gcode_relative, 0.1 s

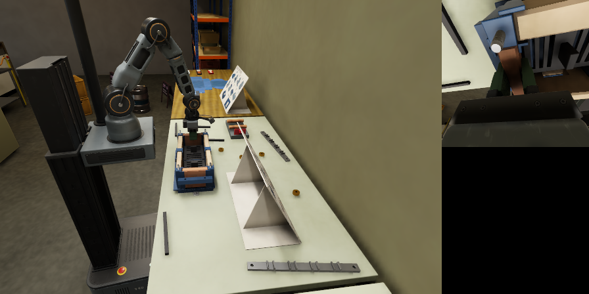R 373 75 97, 0 0 -100, -13 -99 0, 22. Base. Camera 238 -1019 682, 22 83 -51, 97 -24 2

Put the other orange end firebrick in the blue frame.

G91 G1 X0.0 Y0.0 Z0.0 A0.0 B0.0 C0.0 S33.7
